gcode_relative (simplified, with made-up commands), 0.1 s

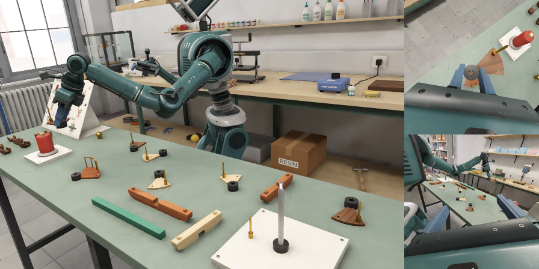R 324 -194 276, 17 98 -7, 92 -13 36, 110. L 617 401 228, 50 -10 -86, -19 -98 1, 32. Base. Camera 314 1434 498, -15 -92 -35, -98 19 -8

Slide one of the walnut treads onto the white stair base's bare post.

T2 G91 G1 X0.0 Y0.0 Z0.0 A0.0 B0.0 C0.0 S21.4
M100 (base) -6.0 7.6 1.5
